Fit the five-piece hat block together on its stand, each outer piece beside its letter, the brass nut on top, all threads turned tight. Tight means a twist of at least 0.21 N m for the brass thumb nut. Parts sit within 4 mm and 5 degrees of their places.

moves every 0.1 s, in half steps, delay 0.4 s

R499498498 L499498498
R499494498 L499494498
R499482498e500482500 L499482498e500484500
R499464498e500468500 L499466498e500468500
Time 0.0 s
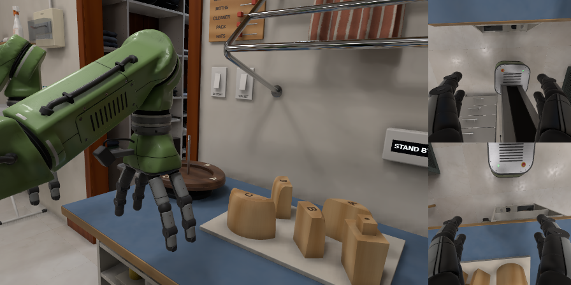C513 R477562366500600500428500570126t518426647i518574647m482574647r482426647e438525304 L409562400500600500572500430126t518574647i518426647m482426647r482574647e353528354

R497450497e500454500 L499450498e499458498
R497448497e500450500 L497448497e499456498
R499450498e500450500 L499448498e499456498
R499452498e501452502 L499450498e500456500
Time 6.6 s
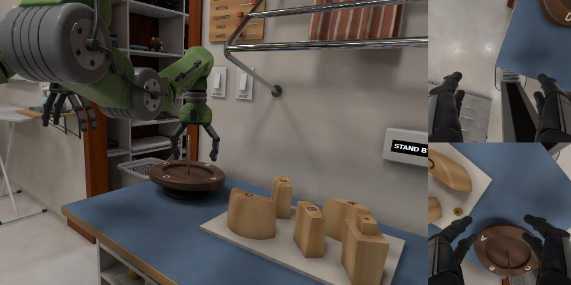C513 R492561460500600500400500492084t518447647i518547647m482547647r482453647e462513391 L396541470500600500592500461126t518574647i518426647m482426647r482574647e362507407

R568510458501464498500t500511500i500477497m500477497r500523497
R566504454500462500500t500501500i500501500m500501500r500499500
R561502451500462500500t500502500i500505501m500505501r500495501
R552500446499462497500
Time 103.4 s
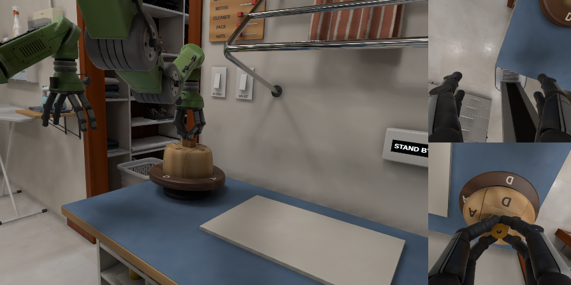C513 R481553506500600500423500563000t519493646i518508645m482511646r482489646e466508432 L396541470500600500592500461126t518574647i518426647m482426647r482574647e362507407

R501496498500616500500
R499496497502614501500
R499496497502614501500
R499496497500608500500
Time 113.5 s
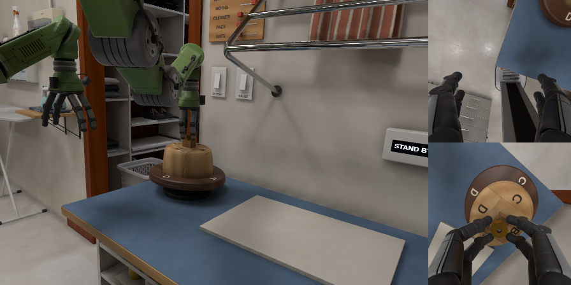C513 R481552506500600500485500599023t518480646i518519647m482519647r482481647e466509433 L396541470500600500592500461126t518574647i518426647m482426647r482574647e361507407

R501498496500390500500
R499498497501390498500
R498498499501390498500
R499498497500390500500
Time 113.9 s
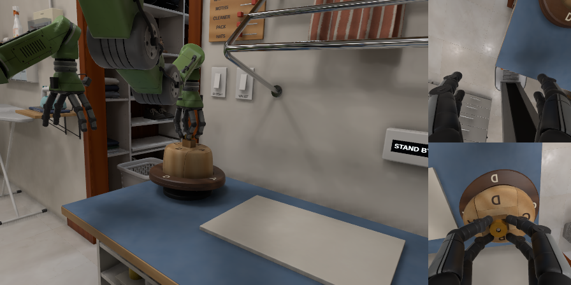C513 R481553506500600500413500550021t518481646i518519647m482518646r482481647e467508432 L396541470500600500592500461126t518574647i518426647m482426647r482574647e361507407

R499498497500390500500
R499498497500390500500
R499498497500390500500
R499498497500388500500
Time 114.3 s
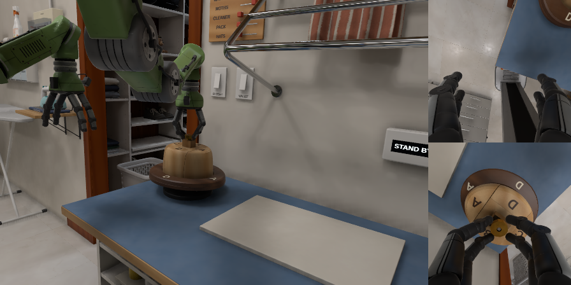C513 R481553506500600500404500473021t518482646i518518647m482518646r482482647e466506432 L396541470500600500592500461126t518574647i518426647m482426647r482574647e362507407

R499498497502388501500
R499498497502390501500
R501498498501390498500
R499498497501390498500
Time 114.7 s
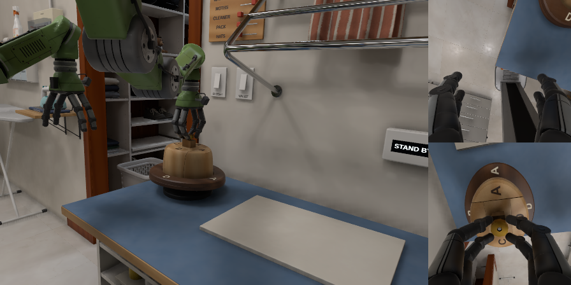C513 R481553506500600500443500418021t518482646i518518647m482518646r482482647e466504432 L396541470500600500592500461126t518574647i518426647m482426647r482574647e362507407

R499498497500390500500
R499498497500390500500
R501498498500390500500
R499500497502390501500
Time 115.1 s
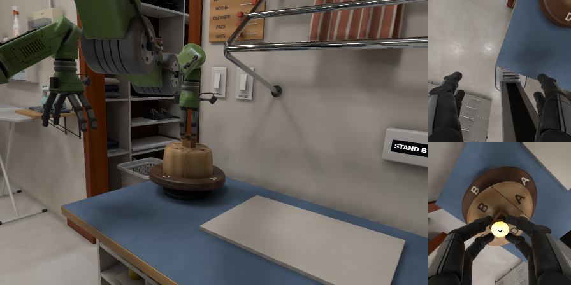C513 R481552506500600500520500402021t518482646i518518647m482518646r482482647e466502431 L396541470500600500592500461126t518574647i518426647m482426647r482574647e362507407

R499498497502390501500
R499498497500390500500
R499498497500390500500
R499498497500396500500
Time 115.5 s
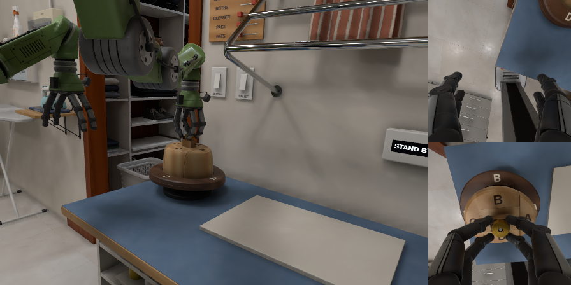C513 R481553506500600500589500454021t518482646i518518647m482518646r482482647e466499431 L396541470500600500592500461126t518574647i518426647m482426647r482574647e362507407

R499498497500434500500
hold
R499500497502496501500
hold
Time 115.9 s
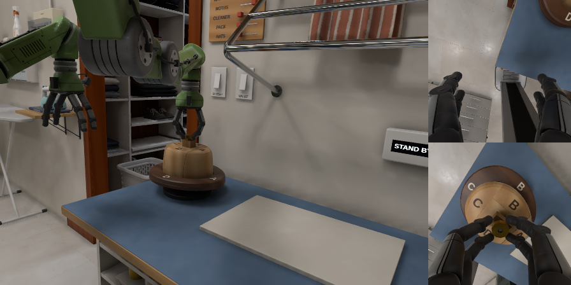C513 R481552506500600499595500530021t518482646i518518647m482518646r482482647e466495431 L396541470500600500592500461126t518574647i518426647m482426647r482574647e362507407

hold
R501496498
hold
R499498497500502500500t500505500i500495500m500495500r500505500
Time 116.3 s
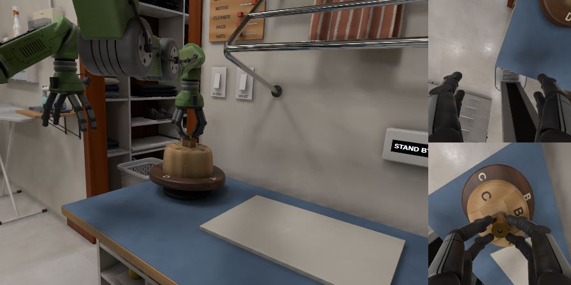C513 R481553506500600500591500541021t518482646i518518647m482518646r482482647e466495430 L396541470500600500592500461126t518574647i518426647m482426647r482574647e362507407

R499500497500504500500
R499498497500506500500t500505500i500495500m500495500r500505500
R499498497501510498500t500505500i500495500m500495500r500505500
R499498497501518498500t500505500i500495500m500495500r500501500
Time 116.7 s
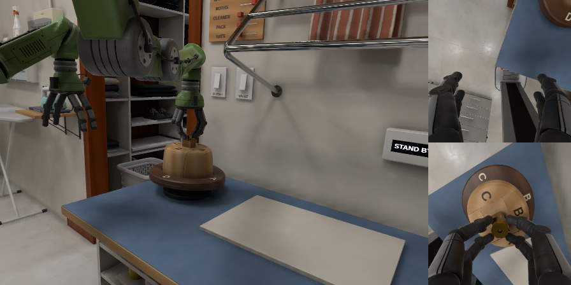C513 R481552506500600500591500540021t518482646i518518647m482518646r482482647e466495431 L396541470500600500592500461126t518574647i518426647m482426647r482574647e362507407

R499498497500526500500t500505500i500494500m500500499
R498498499500548500500t500505500i500494499m500501499
R499500497500582500500t500499499i500493499
R499500497500606500500t500502499i500496499m500495499r500504499
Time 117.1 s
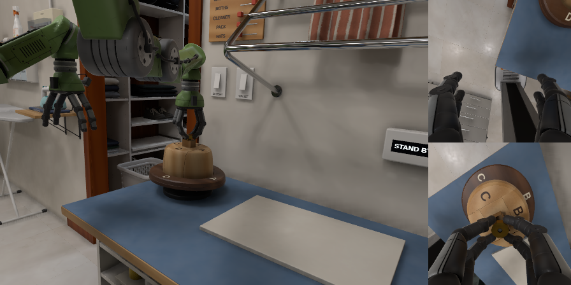C513 R481552506500600500594500533007t518489647i518512647m482513647r482486647e466496430 L396541470500600500592500461126t518574647i518426647m482426647r482574647e362507407

R501498496500614500500t500506497i500491496m500488496r500510496
R499498494500616500500t500511496i500487493m500482493r500516493
R498498496500616500500t500510495i500486492m500481492r500517492
R498498496500616500500r500516493
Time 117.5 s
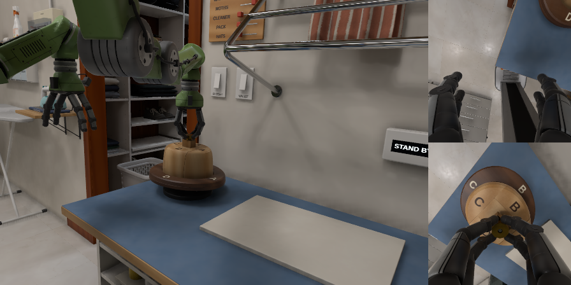C513 R481553507500600500598500481001t518491646i518507647m482516647r482486647e466498431 L396541471500600500592500461126t518574647i518426647m482426647r482574647e361507407

R495498497500616500500t500508496
R495496497502616501500
R496496499500614500500
R496496499500614500500
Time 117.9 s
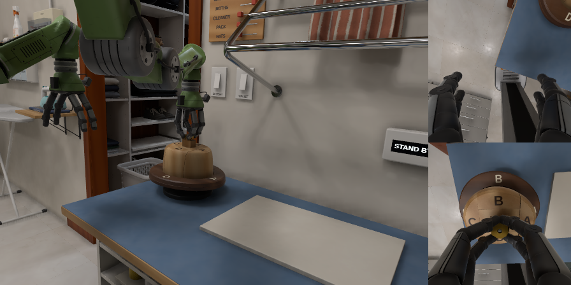C513 R482553506500600500552500415000t519495645i518506646m482513646r482488646e466501431 L396541470500600500592500461126t518574647i518426647m482426647r482574647e361507407

R496496499500616500500
R496496499500616500500
R497496501500616500500
R496496502501616498500
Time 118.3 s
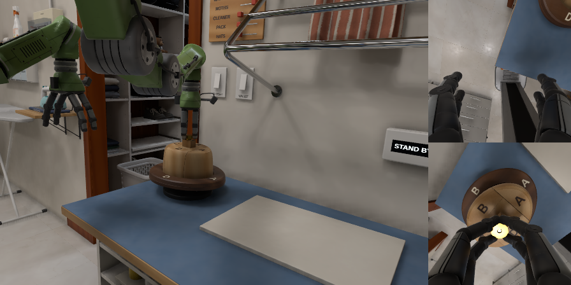C513 R482553506500600500482500402000t519495645i518506646m482513646r482489646e466504431 L396541470500600500592500461126t518574647i518426647m482426647r482574647e361507407

R496496502501616498500
R497496501500614500500
R499496502502614501500
R499496502500616500500
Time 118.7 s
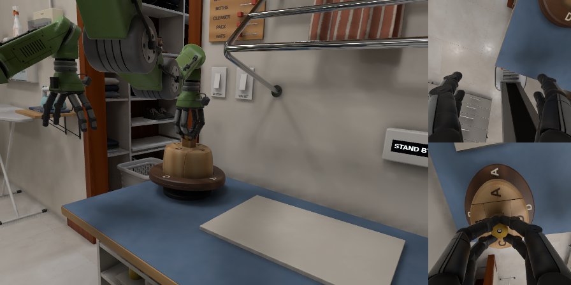C513 R481553506500600500410500456000t519495645i518506646m482513646r482489646e466506432 L396541470500600500592500461126t518574647i518426647m482426647r482574647e362507407

R499496502500616500500
R499496502500616500500
R500496500501616498500m500486494
R500496500501616498500
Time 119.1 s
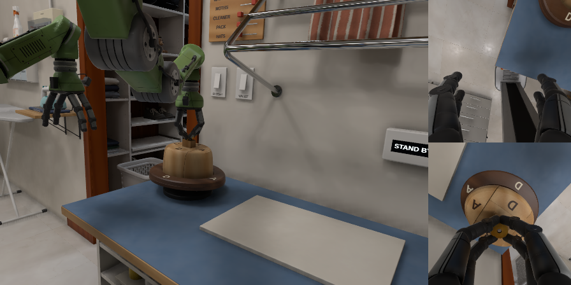C513 R481553506500600500404500527000t519494645i518506645m482512646r482489646e466508432 L396541470500600500592500461126t518574647i518426647m482426647r482574647e362507407

R500494500502616501500
R500494500502616501500i500490495
R500494500500616500500
R499498497500490500500i500492496m500486494r500509496
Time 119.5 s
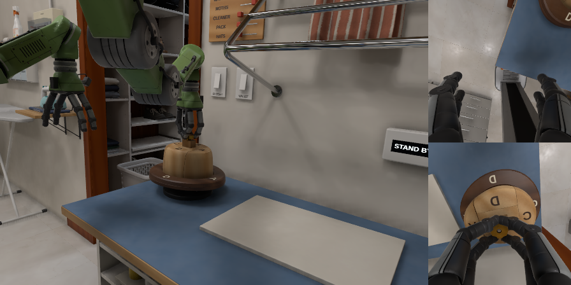C513 R481553506501600500464501593000t519495645i518503644m482510645r482492645e466509433 L396541470500600500592500461126t518574647i518426647m482426647r482574647e362507407

hold
hold
Rt498507497i500488494r500513494
hold
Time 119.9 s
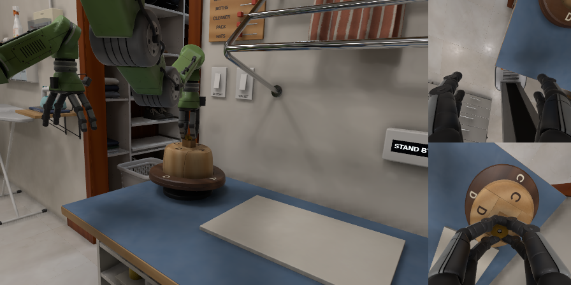C513 R481553506500600499527501596000t520494645i518500644m482510645r482494644e467510433 L396541470500600500592500461126t518574647i518426647m482426647r482574647e362507407

Rt499506497
Rt499499499i500496497m500496497r500506497
R499496497t499481502i500516502m500514501r500488501
Rt499468502i500533502m500529502r500472501
R499494497t499470502i500536502m500533502r500469502
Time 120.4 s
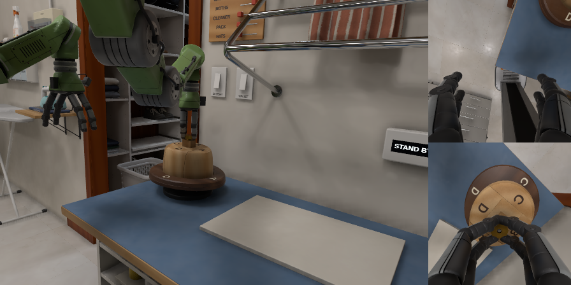C513 R481553506500600500500500600000t520497645i518504645m482507645r482491645e467510433 L396541470500600500592500461126t518574647i518426647m482426647r482574647e361507407

Rt499479500i500529500m500526500r500474500
R499494497i500512500m500512500r500489500
R499486497i500503500m500503500r500497500
R499474497t500499500
R497456486
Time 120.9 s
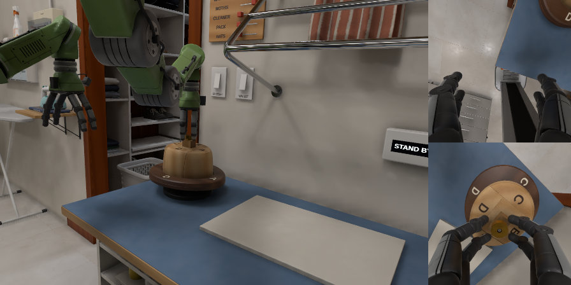C513 R481553506500600500500500600051t519466647i518533647m482534647r482466647e467510433 L396541470500600500592500461126t518574647i518426647m482426647r482574647e361507407

R494438472
R490446450
R484466430
R483482417
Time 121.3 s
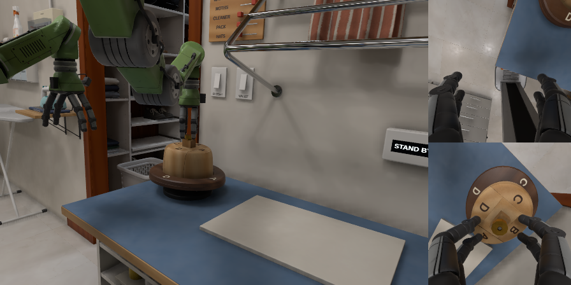C513 R481548505500600500500500600065t518460647i518540647m482541647r482460647e467508433 L396541471500600500592500461126t518574647i518426647m482426647r482574647e362507407

R483486420
R486490434
R490494453
R494498470
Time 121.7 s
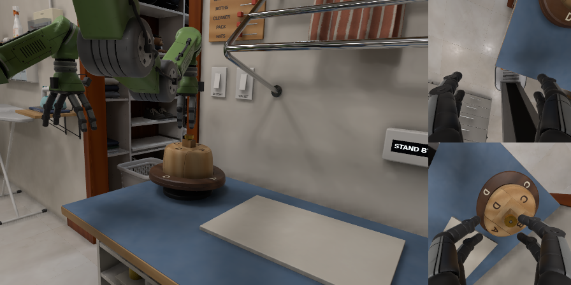C513 R479540495500600501500499600064t518460647i518540647m482540647r482460647e464505422 L396541470500600500592500461126t518574647i518426647m482426647r482574647e361507407

R497500483
hold
hold
hold
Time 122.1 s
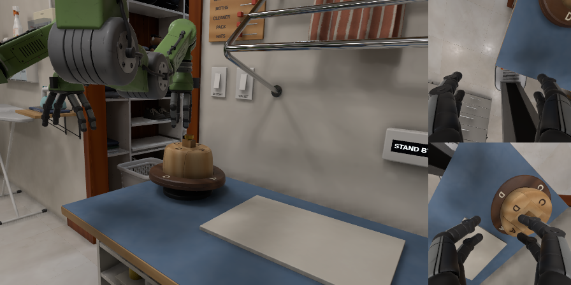C513 R476538482500600500500500600064t518460647i518540647m482540647r482460647e462504412 L396541470500600500592500461126t518574647i518426647m482426647r482574647e362507407

hold
hold
R499500497
R499502497
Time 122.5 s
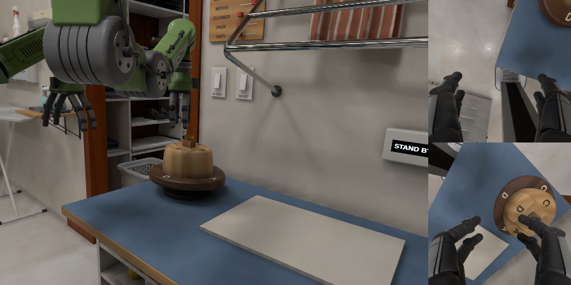C513 R476538482500600500500500600064t518460647i518540647m482540647r482460647e462503411 L396541470500600500592500461126t518574647i518426647m482426647r482574647e362507407

hold
hold
hold
hold
hold
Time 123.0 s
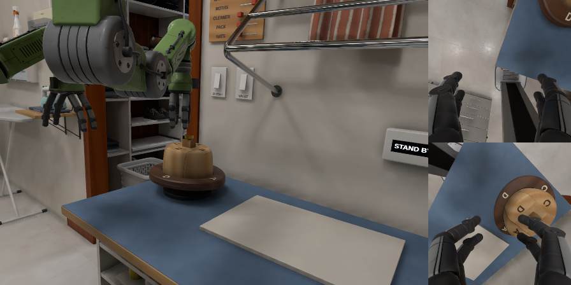C513 R476539481500600499500501600064t518460647i518540647m482540647r482460647e462504411 L396541470500600500592500461126t518574647i518426647m482426647r482574647e362507407

hold
hold
hold
hold
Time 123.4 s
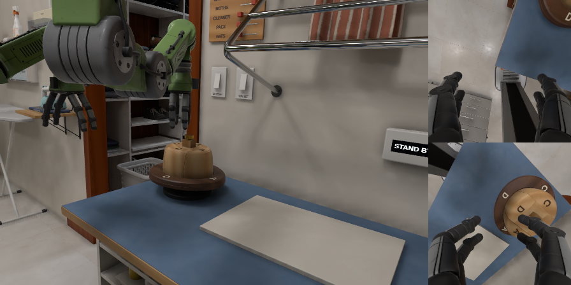C513 R476539481500600500500500600064t518460647i518540647m482540647r482460647e462504411 L396541470500600500592500461126t518574647i518426647m482426647r482574647e362507407

hold
hold
hold
hold
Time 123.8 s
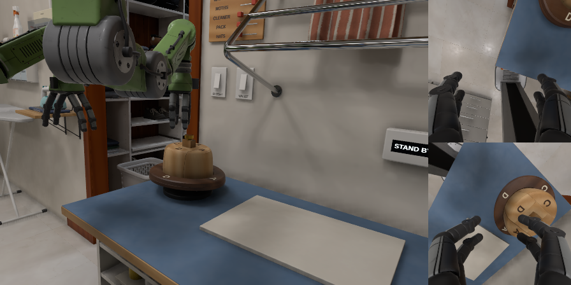C513 R476539481500600500500500600064t518460647i518540647m482540647r482460647e462504411 L396541470500600500592500461126t518574647i518426647m482426647r482574647e362507407

done
